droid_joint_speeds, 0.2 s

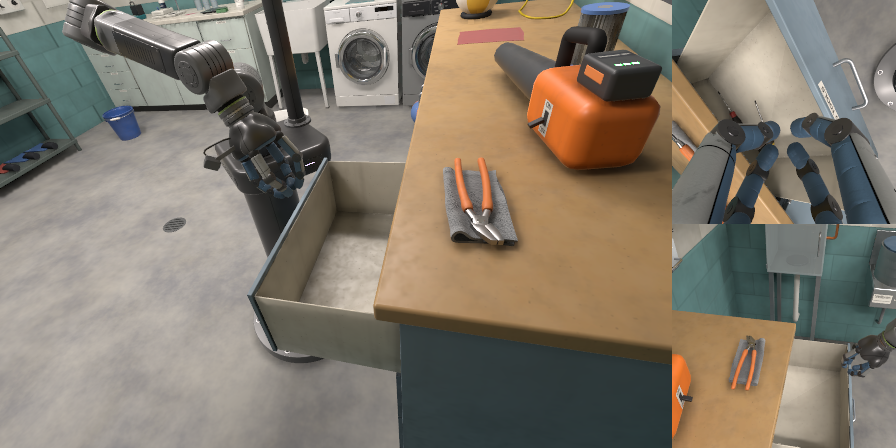R joints 108 54 108 135 129 -47 59, 411 -52 259, 42 24 -88, -80 55 -23, 16, tips 0 -17 147, 20 0 147, 0 16 147, -19 0 147. Camera 979 -210 624, -71 31 -63, 49 86 -13

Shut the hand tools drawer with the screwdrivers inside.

[0.47, 0.78, -0.25, 0.20, -0.24, -0.17, -1.20, 0.96, 0.000, 0.015, 0.000, -0.014, 0.000, 0.000, 0.000, -0.019, 0.001, 0.014, 0.000, 0.000]
